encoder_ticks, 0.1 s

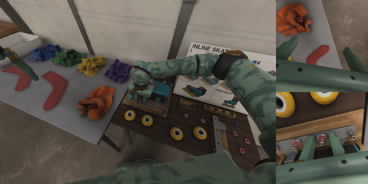R joints 90 24 -99 101 -130 96 -101, 456 -75 848, 1 -1 -100, 50 87 0, 35. L joints 146 66 -116 118 155 -121 117, 398 320 1108, 0 0 -100, -45 89 0, 110. Torso joints 288. Base. Camera 160 -12 1315, 60 -10 -80, -16 -99 0
3070,2326,927,3199,564,3137,904,35,3710,2800,730,3385,3814,675,3380,110,288,0,0,2048

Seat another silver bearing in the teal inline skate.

3099,2339,935,3223,582,3159,899,35,3711,2800,730,3386,3814,675,3381,110,288,0,0,2048
